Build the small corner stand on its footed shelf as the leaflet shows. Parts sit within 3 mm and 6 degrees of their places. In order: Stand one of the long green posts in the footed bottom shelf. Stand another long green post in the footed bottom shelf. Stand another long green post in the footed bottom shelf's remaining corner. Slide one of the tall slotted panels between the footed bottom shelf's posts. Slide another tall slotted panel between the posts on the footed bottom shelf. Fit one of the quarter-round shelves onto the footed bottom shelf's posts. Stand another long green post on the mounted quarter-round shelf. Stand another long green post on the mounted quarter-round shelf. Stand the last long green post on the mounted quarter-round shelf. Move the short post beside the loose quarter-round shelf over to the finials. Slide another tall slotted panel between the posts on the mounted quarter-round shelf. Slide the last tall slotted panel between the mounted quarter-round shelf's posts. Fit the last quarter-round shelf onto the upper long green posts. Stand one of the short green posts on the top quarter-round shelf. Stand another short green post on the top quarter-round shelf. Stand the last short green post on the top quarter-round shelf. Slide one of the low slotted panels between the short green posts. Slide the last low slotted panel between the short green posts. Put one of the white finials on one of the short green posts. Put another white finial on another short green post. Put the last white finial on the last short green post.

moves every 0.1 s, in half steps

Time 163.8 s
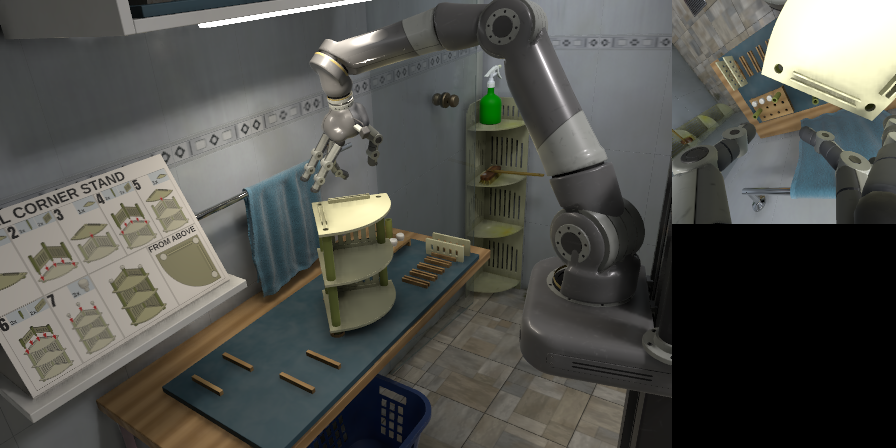C525 R504610575510596526410520461058t500449676i530624657m500531678r470625657e578528503

R529510560505486510500t500512500m500496500
R529518560505488510500t500512500
R527524558503488510500t500513500m500499500e530502519
R527532552503486510500t500502499m500497499e530504521
R526540548503486510500t500507498i500496503m500488496r500498502e526504520
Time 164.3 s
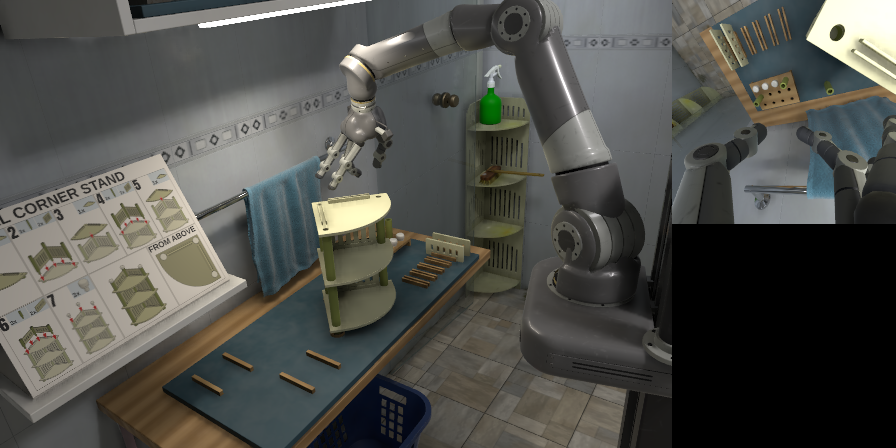C525 R512617592497595530415513449039t500464676i530624657m500526678r470625657e585529507

R520546542505486510500t500503500i500501500m500499500r500500499e524504520
R517552537505486510500t500509499i500498502m500492498r500498501
R516560527503486510500t500502501i500502498m500507502r500501499
R512564519503486510500t500502500i500501499
R507566513503488510500r500503497
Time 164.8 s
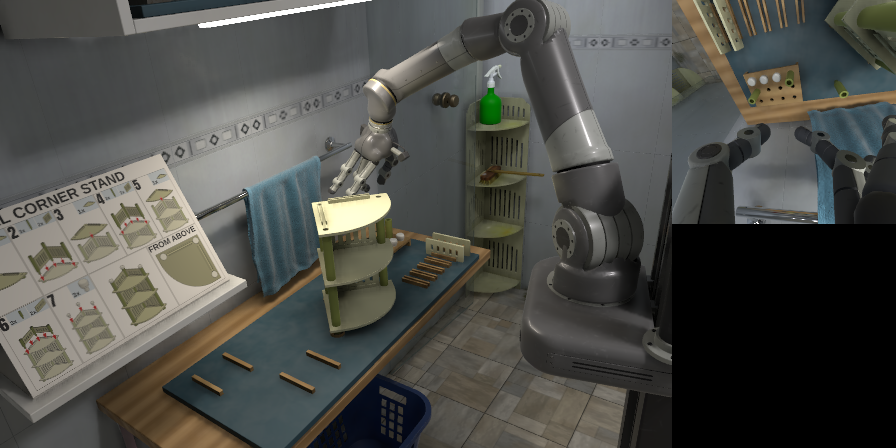C525 R516633600485594531421508439033t500470676i530624657m500526678r470621660e591531513

R505568508501488510500r500505496
R504568502501486510500
R502568500503486510500
R502568500503488510500
R500568500501488510500
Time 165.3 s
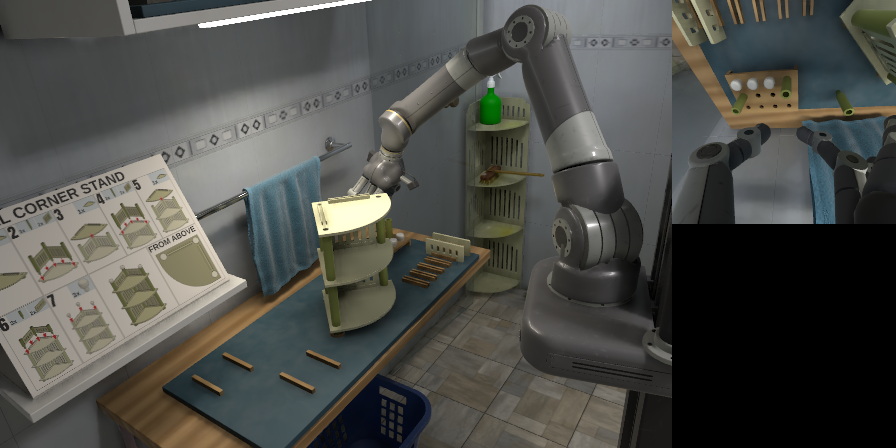C525 R516651601474592530429503430035t500470676i530625657m500527678r470623658e594535521

R502566500501490508500
R502562498501494506500
R500550500500496504500
R500538500
R502520500
